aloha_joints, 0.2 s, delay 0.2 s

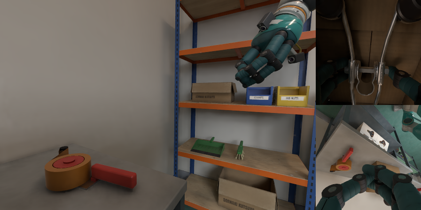R joints 39 131 -33 110 -12 63 3, 379 -345 270, 14 62 -77, -97 24 1, 0, tips 0 1 142, 12 -1 144, -12 -1 144. L joints 72 72 -63 126 -105 76 114, 407 200 32, 10 -11 -99, 73 68 0, 60, tips 0 38 145, 12 -39 147, -12 -39 146. Torso joints 441. Base. Camera 186 -43 245, 88 -47 -9, -47 -88 0
[1.260, 1.261, -1.100, 2.198, -1.833, 1.324, 1.985, 0.47, 0.000, 0.038, 0.145, 0.012, -0.039, 0.147, -0.012, -0.039, 0.146, 0.672, 2.294, -0.585, 1.927, -0.215, 1.100, 0.053, 0.00, 0.000, 0.001, 0.142, 0.012, -0.001, 0.144, -0.012, -0.001, 0.144, 0.441, 0.000, 0.000, 0.000]

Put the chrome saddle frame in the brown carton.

[1.249, 1.252, -1.107, 2.190, -1.850, 1.318, 1.984, 0.36, 0.000, 0.003, 0.133, 0.012, -0.010, 0.140, -0.012, -0.010, 0.139, 0.672, 2.294, -0.585, 1.927, -0.215, 1.100, 0.053, 0.00, 0.000, 0.021, 0.127, 0.012, -0.018, 0.134, -0.012, -0.018, 0.134, 0.441, 0.000, 0.000, 0.000]
